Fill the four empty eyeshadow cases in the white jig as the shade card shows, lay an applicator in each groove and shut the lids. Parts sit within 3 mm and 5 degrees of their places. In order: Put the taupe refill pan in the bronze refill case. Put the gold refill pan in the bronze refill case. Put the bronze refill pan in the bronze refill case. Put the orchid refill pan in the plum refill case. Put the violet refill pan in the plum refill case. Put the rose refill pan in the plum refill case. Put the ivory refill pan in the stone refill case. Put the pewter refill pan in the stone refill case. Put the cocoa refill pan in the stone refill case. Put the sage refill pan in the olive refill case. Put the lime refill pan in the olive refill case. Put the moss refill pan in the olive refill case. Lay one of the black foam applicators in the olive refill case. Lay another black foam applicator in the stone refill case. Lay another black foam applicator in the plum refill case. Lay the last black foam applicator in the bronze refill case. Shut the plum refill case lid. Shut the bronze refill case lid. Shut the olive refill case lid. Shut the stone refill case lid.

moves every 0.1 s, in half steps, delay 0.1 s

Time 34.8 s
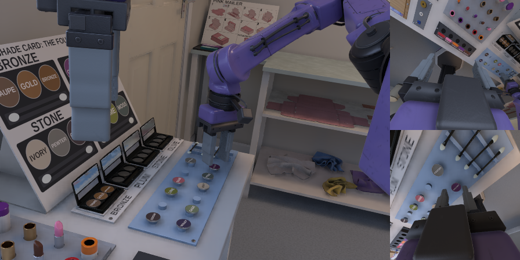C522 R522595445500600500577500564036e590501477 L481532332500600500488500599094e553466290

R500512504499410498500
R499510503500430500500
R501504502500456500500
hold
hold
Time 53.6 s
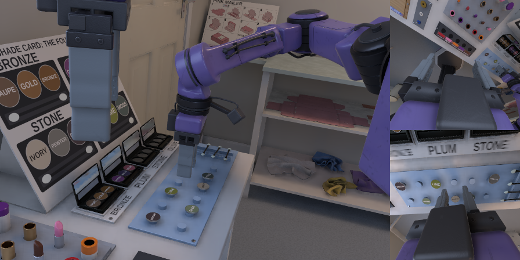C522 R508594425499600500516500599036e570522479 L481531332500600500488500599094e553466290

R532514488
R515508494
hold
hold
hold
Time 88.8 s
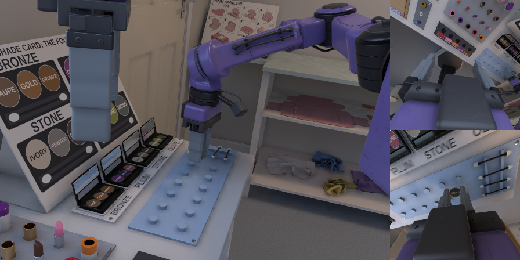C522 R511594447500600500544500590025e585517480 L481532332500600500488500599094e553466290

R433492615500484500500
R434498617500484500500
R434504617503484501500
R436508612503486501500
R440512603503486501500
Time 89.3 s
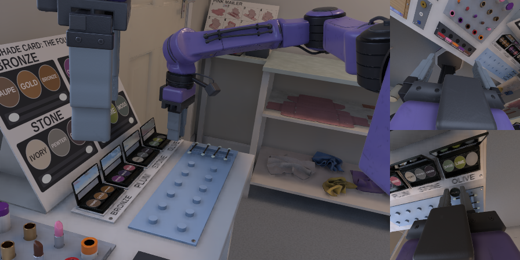C522 R497593471500600499534500594025e579520480 L481531332500600500488500599094e553466290

R453514582
R466516557501492502500
R481512532
hold
hold
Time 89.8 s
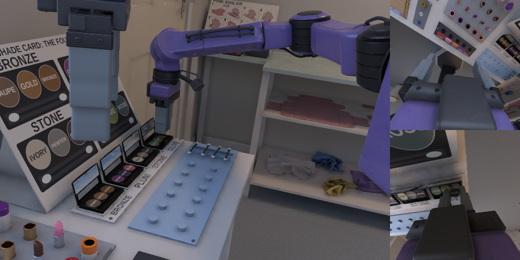C522 R489596484500600499528501596025e571523479 L481532332500600500488500599094e553466290

hold
hold
R500510500
R499518498
R499522498
R499518498
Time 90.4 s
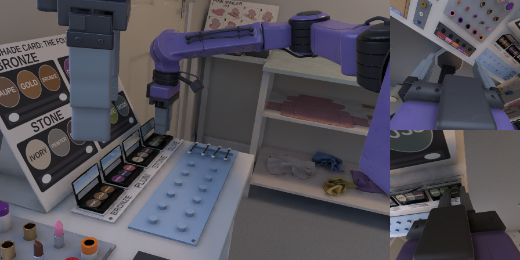C522 R489597485500600500528500596025e570523479 L481531332500600500488500599094e553466290

R500512500
hold
hold
hold
R500500500502500499507
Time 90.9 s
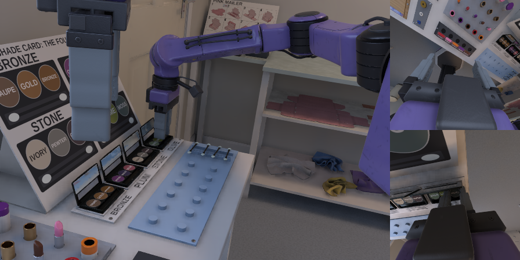C522 R489600485500600500528500596025e570523479 L481532332500600500488500599094e553466290

hold
hold
hold
R500498500500500500488
R502492499500492500500
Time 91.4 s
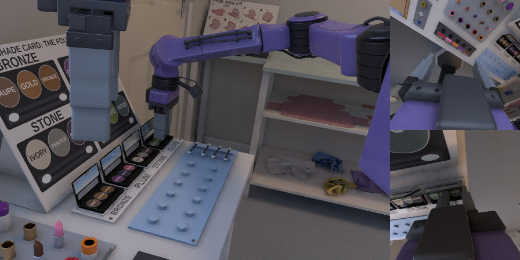C522 R489600485500600501528499596032e570524479 L481532332500600500488500599094e553466290

R503486497500480500500
R509476491500458500500
R520470485498440501500
R535468476500426500500
R549474467500418500500
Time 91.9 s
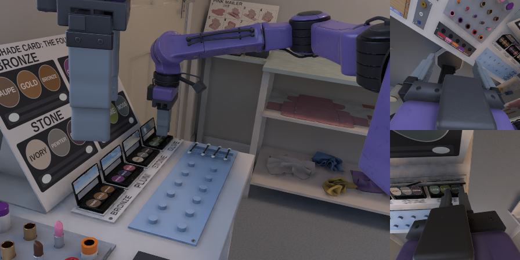C522 R490597484500600501509499600020e572523479 L481532332500600500488500599094e553466290

R557482462500412500500e556480504
R562490457499408498500e555476502
R564498456499408498500
R562506457499408498500
R554510463499410498500
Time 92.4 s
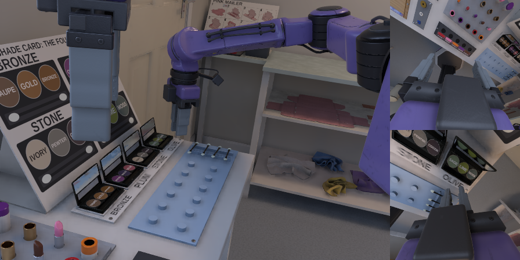C522 R501593476500600501449499586020e583519480 L481532332500600500488500599094e553466290

R544514470499412498500
R529514481499418498500
R519514487499428498500
R508510492500450500500
hold
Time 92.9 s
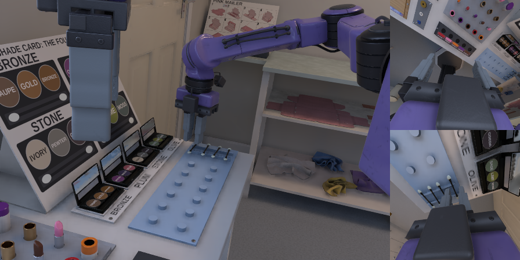C522 R509596470500600500409500542020e589518480 L481531332500600500488500599094e553466290

hold
R500500500500498500500
hold
hold
R502510499
R502520499
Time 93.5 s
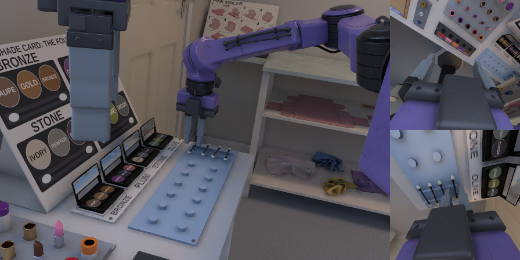C522 R510596470500600500405500531020e590518480 L481532332500600500488500599094e553466290

R503524501
R500518500
R500510500
hold
hold
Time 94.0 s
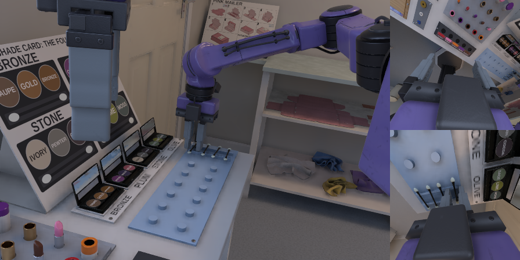C522 R510600470500600500405500531020e589518480 L481532332500600500488500599094e553466290

R500500500500500500480
hold
hold
hold
hold
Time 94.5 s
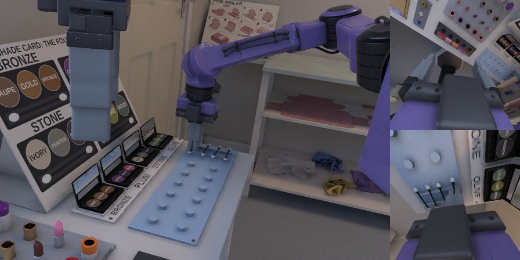C522 R510600470500600500405500531003e589518480 L481532332500600500488500599094e553466290

hold
R496486502
R489472505
R464460514
R438460523500498500500
R417476530500496500500
R411494531500496500500
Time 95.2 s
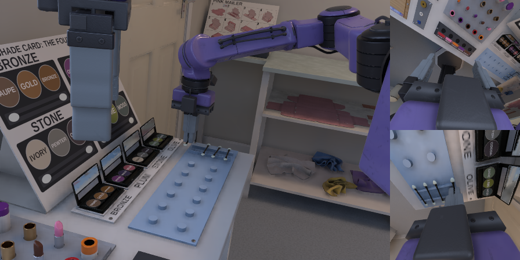C522 R505595472500600500405500531003e586519480 L481531332500600500488500599094e553466290

R428510525500496500500
R451516517
R474514509501498502500
hold
hold
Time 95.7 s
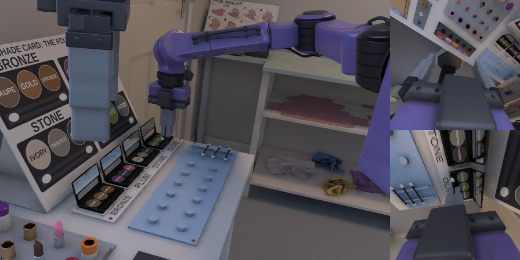C522 R492596477501600500404501528003e574522479 L481532332500600500488500599094e553466290

hold
hold
R502508499
R499518498
R499522498
R499518498
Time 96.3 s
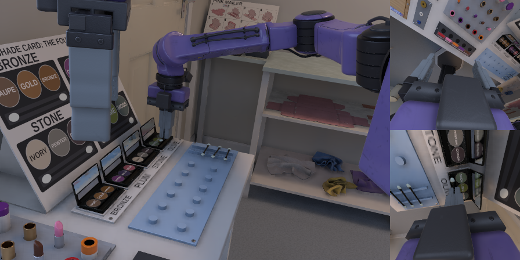C522 R491597477500600500404500528003e573523479 L481531332500600500488500599094e553466290

R500510500
R500506500
hold
hold
hold
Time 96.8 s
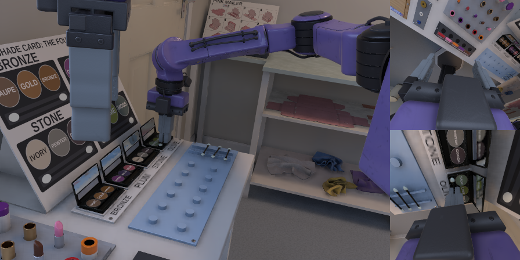C522 R491600477500600500404500528003e572523479 L481531332500600500488500599094e553466290

R500500500500500500510
hold
R502498499
hold
R502496499500500500507
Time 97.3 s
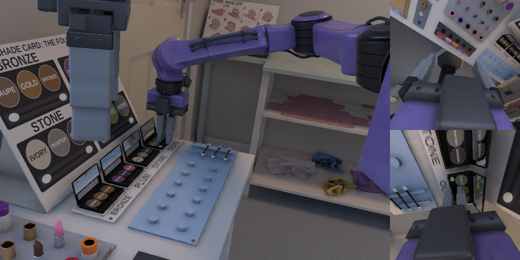C522 R491600477500600500404500528013e572523479 L481532332500600500488500599094e553466290

R507482497
R521468493
R556460484
R589464474500498500500
R617480468e609470500
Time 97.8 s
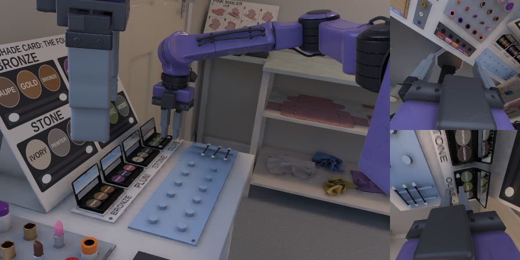C522 R496595475500600500404500528020e576522480 L481532332500600500488500599094e553466290

R623496466e610466493
R601512471499498498500
R572520479
R540518487
hold
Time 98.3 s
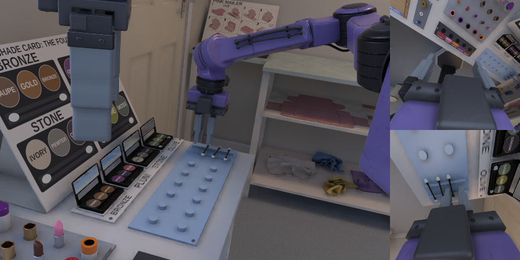C522 R516595470500600501404499527020e596516479 L481531332500600500487500599094e553466290

hold
R502500499
hold
hold
R500512500
R500522500
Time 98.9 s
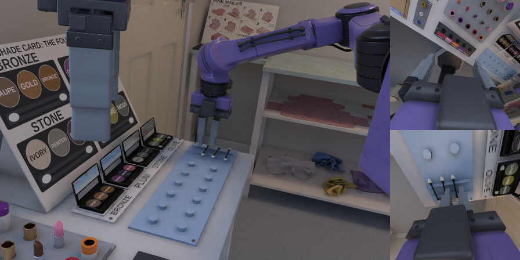C522 R518596469500600500404500527020e597516478 L481532332500600500488500599094e553466290

R500524500
R500518500
hold
hold
hold
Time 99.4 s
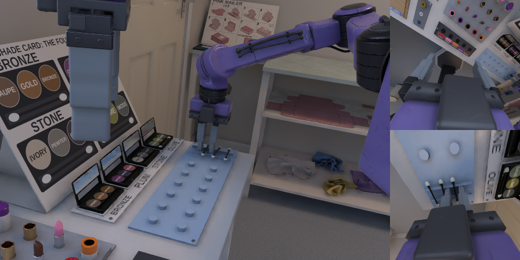C522 R518600469500600500404500527020e596516479 L481531332500600500488500599094e553466290

R500500500500500500480
hold
hold
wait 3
R491486495
R480472489
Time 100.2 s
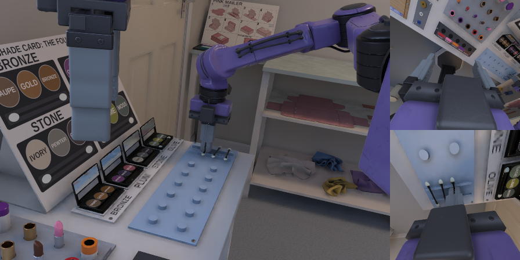C522 R518600469500600500404500527003e596516479 L481532332500600500488500599094e553466290

R450462476
R422462462
R397472449
R383484442500502500500
R382498441
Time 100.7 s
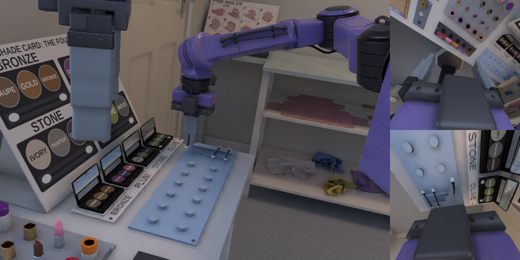C522 R505593463501600500404501527003e587519480 L481531332500600500488500599094e553466290

R388506444
R413514456
R438516468
R466514482
hold
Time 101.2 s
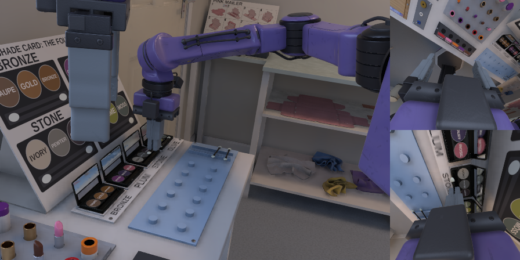C522 R486595454501600500404501527003e565524478 L481532332500600500488500599094e553466290

hold
hold
hold
R500510500
R502518499
R501522497
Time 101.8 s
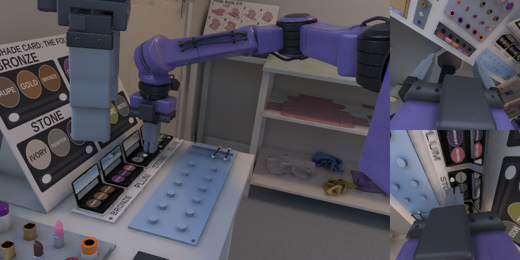C522 R484597453500600500404500527003e563525477 L481532332500600500488500599094e553466290

R499518498501502502500
hold
R500506500
hold
hold
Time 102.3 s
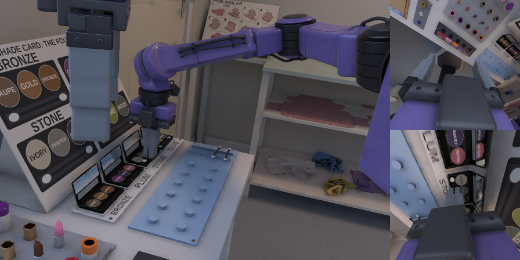C522 R484600453500600500404500528003e562525477 L481532332500600500488500599094e553466290

hold
R500500500500500500510
hold
hold
R500498500
R502496499500500500507
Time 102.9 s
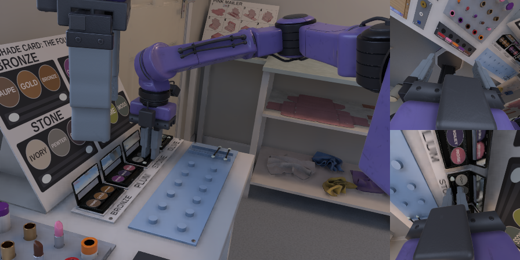C522 R484600453500600500404500528013e562525477 L481532332500600500488500599094e553466290

R508486503
R518476505
R544468516
R570466526500502500500
R596472534
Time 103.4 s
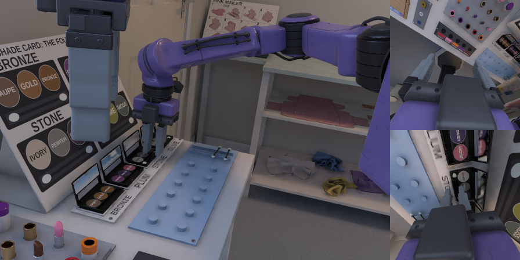C522 R487597454499600500404499528020e566524478 L481532332500600500488500599094e553466290

R609480539499504498500
R617492542499504498500e617462503
R617500542499506498500e618462496
R614506541
R604510537499504498500
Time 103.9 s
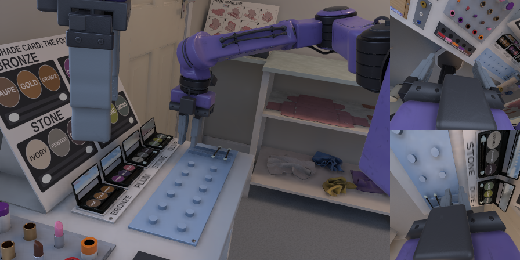C522 R508593462499600500405499531020e588518480 L481532332500600500488500599094e553466290

R583516529
R556518519
R531514510
hold
hold
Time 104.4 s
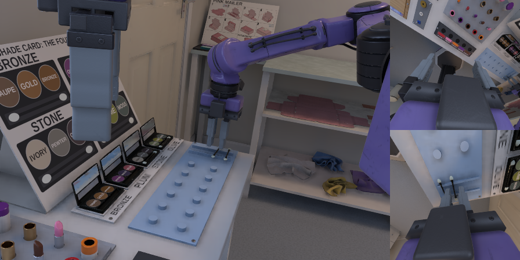C522 R524596467500600500405500532020e603514477 L481531332500600500488500599094e553466290

R502500499500502500500
hold
hold
hold
R500512500
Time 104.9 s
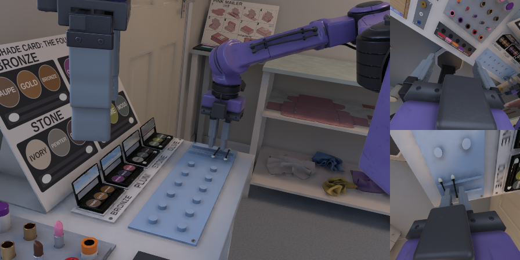C522 R525596467500600500406500533020e604514477 L481532332500600500488500599094e553466290

R500522500
R500524500
R500518500
hold
hold
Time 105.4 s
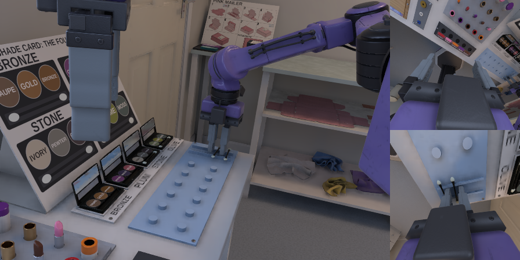C522 R525600467500600500406500533020e603515477 L481532332500600500488500599094e553466290

hold
R500500500500500500480
hold
hold
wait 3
R490488493
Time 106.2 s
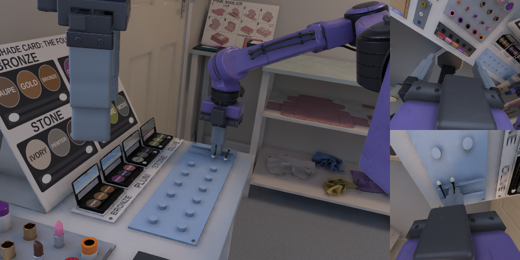C522 R525600467500600500406500533003e602515477 L481532332500600500488500599094e553466290

R479474483
R454466461
R430466441500498500500
R409474427
R398480418500496500500
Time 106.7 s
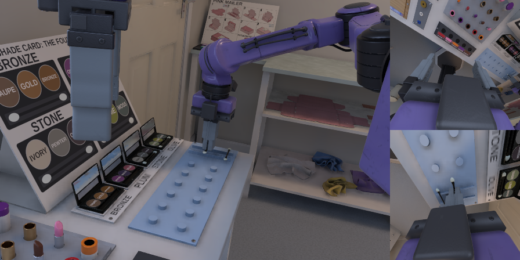C522 R517595461500600500406500533003e597516478 L481531332500600500488500599094e553466290

R394488413
R393492412501496502500
R393498412501496502500
R393502412501496502500
R397506414501496502500
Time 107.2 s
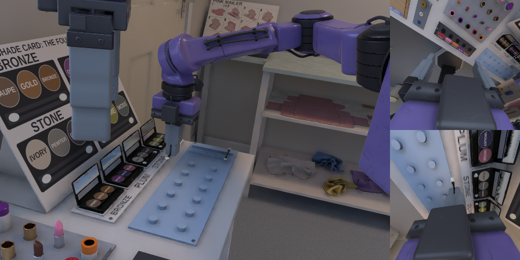C522 R495593444501600500405500530003e572522479 L481531332500600500488500599094e553466290

R404510420499496503500
R423514435e413528462
R445514454
R471510474500498500500
R487506490
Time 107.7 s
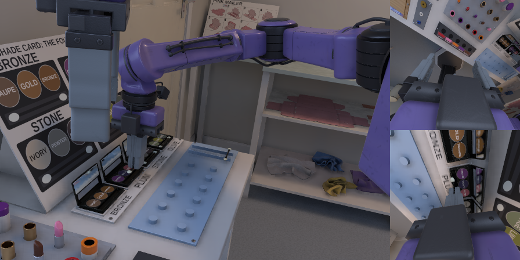C522 R478595430500600500404500528003e551528472 L481532332500600500488500599094e553466290

R497502497
hold
hold
R500510500
R500518500
R502522499
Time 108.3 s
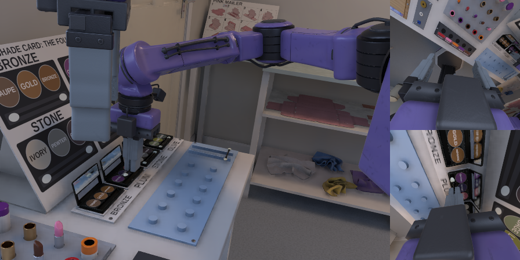C522 R477597429500600500404500528003e549529471 L481531332500600500488500599094e553466290

R502518499
R502512499
hold
hold
hold
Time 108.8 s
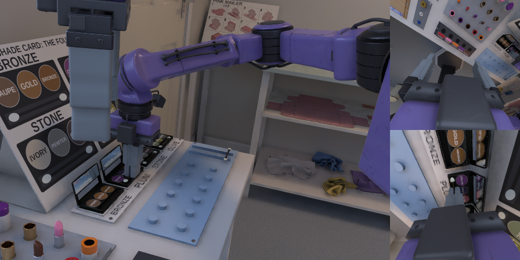C522 R477600429500600500404500528003e548530471 L481532332500600500488500599094e553466290

R500500500501500502510
hold
hold
hold
R503498501500500500507
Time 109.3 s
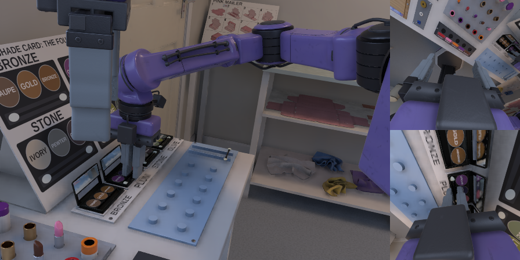C522 R477600429500600501404499528013e549530471 L481532332500600500488500599094e553466290

R510486509
R525474517
R554468537
R582468556
R603474570
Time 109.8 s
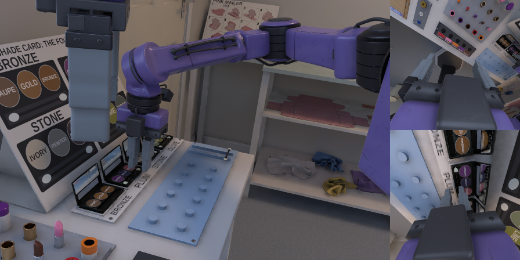C522 R483596433499600501404499528020e553528473 L481532332500600500488500599094e553466290

R615482576499498498500
R620490578
R621496580499496498500e642456514
R621500582e643456502
R621502582
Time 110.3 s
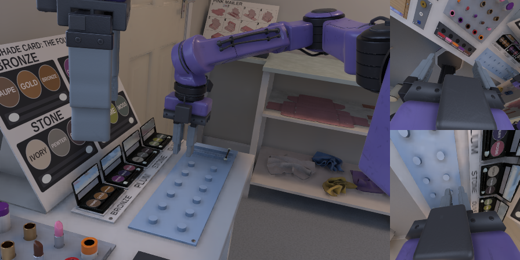C522 R506593448499600500404499526020e579521480 L481532332500600500488500599094e553466290

R618506579499498498500
R612512575499498498500
R590516561
R565516543
R536512523
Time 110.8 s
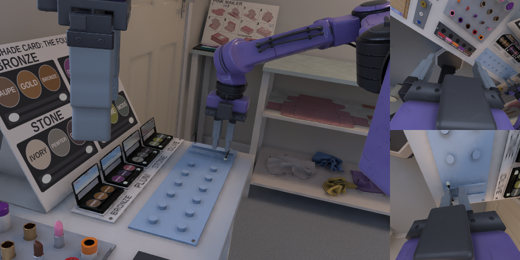C522 R528595463499600500403499525020e606514476 L481531332500600500488500599094e553466290

hold
R506502504
hold
hold
hold
R499512498
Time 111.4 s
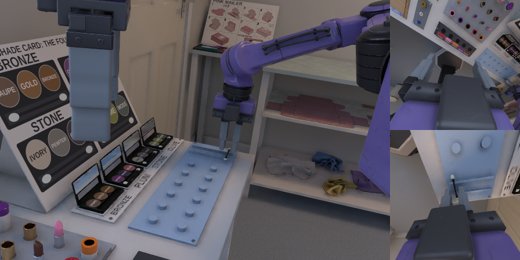C522 R531596465500600500403500525020e610513474 L481532332500600500488500599094e553466290

R499522498
R499524498
R500518500
hold
hold
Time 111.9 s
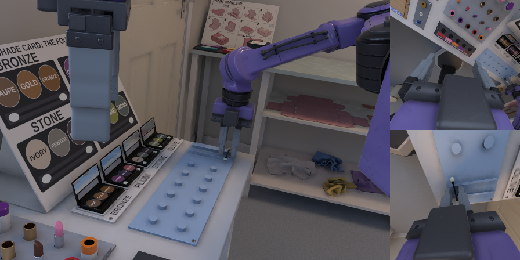C522 R531599465500600500403500525020e609513475 L481532332500600500488500599094e553466290

hold
R500500500500500500480
hold
hold
hold
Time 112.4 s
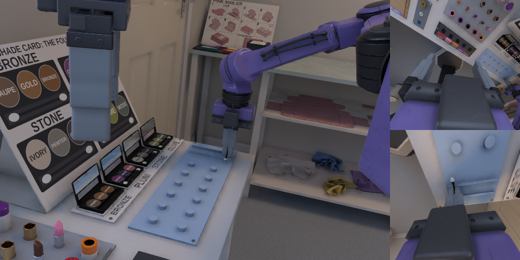C522 R531600465500600500403500525003e609513475 L481532332500600500488500599094e553466290

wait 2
R491488491
R480476478
R456470454
R433470433
R416476415
R406480406
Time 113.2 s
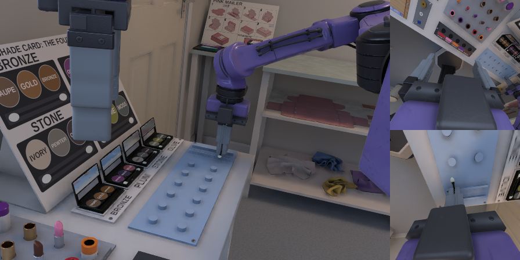C522 R526596460500600500403500525003e603514477 L481531332500600500488500599094e553466290

R402486401500502500500
R401490399
R401494399
R401496399501502502500
R401498399
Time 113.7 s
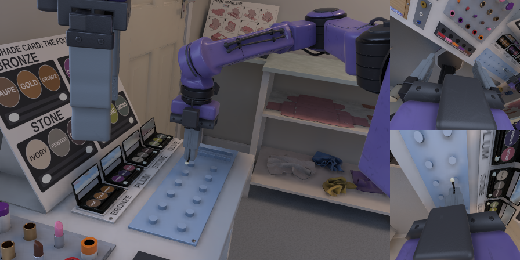C522 R506593440501600500403501526003e577521480 L481531332500600500488500599094e553466290

R401500399499502503500
R401502399499502503500
R402504401
R405506404
R409510409501502502500e398526427
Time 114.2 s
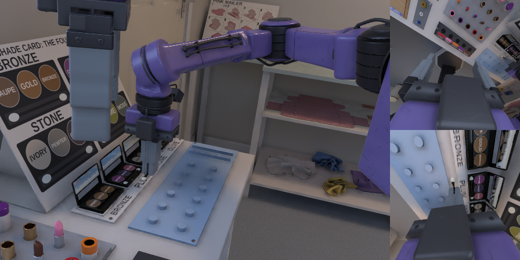C522 R485593419500600500404500527003e550528471 L481532332500600500488500599094e553466290

R428512427
R448514446
R470510472
R486506489
hold
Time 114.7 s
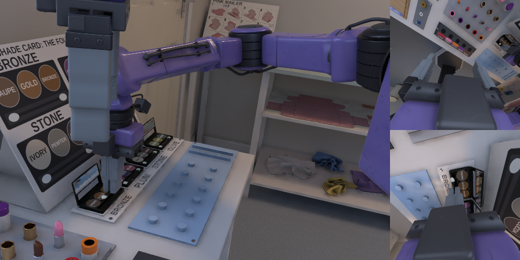C522 R471596405500600501404500528003e534532460 L481532332500600500488500599094e553466290

hold
hold
R501510502
R501518502
R501522502
R500518500
